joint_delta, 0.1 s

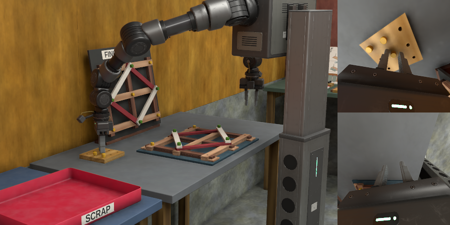R joints 76 29 -120 132 -69 -33 75, 300 -220 933, 0 0 -100, -91 -42 0, 33. L joints 69 52 -121 59 -42 11 -17, 470 578 835, 0 0 -100, 84 -54 0, 26. Torso joints 904. Base. Camera -1155 1900 1432, 67 -71 -21, -73 -69 0

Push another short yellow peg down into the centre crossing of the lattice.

L500500500499500501500474 B500500500
